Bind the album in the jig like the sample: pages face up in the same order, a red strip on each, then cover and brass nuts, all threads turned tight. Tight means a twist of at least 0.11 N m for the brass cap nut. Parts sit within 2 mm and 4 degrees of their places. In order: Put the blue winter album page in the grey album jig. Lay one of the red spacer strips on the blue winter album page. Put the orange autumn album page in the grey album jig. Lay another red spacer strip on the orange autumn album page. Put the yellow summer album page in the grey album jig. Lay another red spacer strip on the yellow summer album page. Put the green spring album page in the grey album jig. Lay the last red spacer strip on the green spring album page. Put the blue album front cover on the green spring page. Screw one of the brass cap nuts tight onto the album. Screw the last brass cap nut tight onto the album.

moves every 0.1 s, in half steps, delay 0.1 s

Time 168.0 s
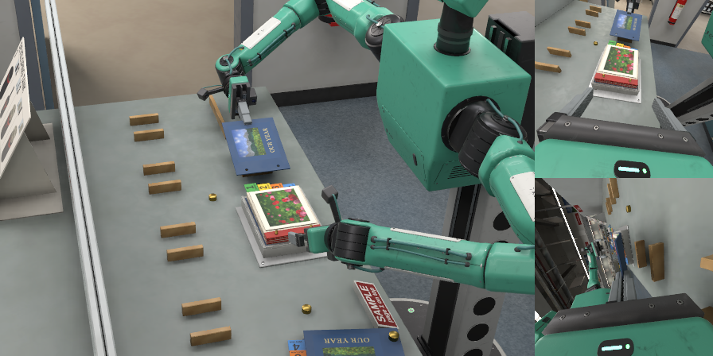C534 R494767703525522406494598521002e546720811 L531761585477555581596500528110e625710498

R522468423495498498500e468512486
R526476406496500499500
R529482395
R529490390
R531494388497500499500
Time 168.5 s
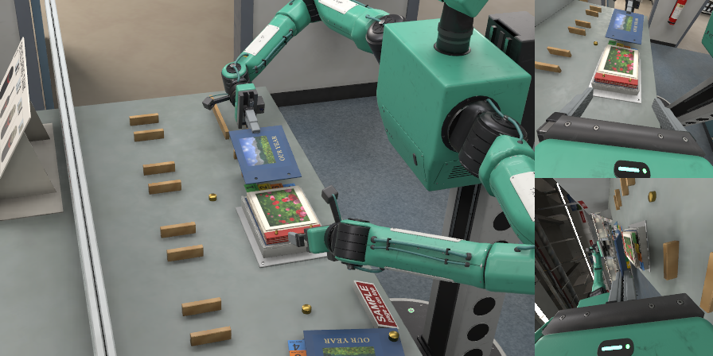C534 R499762681526519405495598518002e538724807 L531761585477555581596500528110e625710498

R530496386
R529498388e424532442
R529500395e427528437
R525502413498500501500e439526441
R520504431e452524449
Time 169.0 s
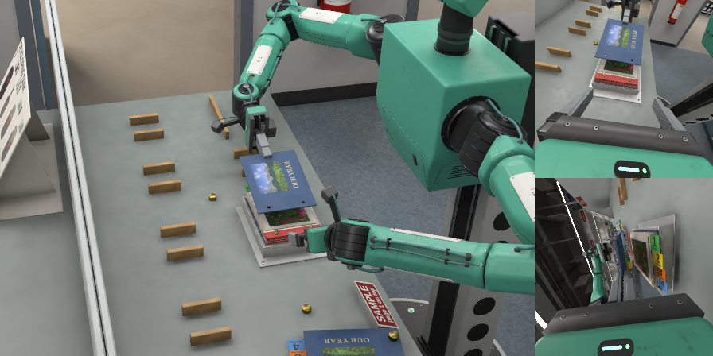C534 R506761651526518405495598517002e520733793 L531761585477555581596500528110e625710498

R514504455
R508506476
R505504490
R502504499
hold
